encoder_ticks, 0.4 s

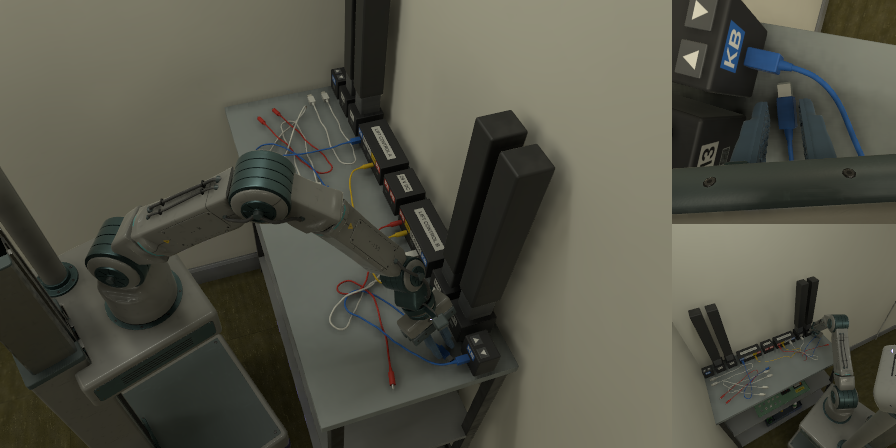R joints 45 46 6 96 -64 20 109, 521 -459 26, 19 -48 -86, -98 -2 -21, 24. Torso joints 545. Base. Camera -1 -788 1168, 37 50 -78, 81 -59 0
2556,2577,2121,3137,1319,2279,3283,24,545,0,0,2048

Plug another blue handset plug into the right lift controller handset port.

2548,2585,2110,3135,1312,2270,3295,24,545,0,0,2048
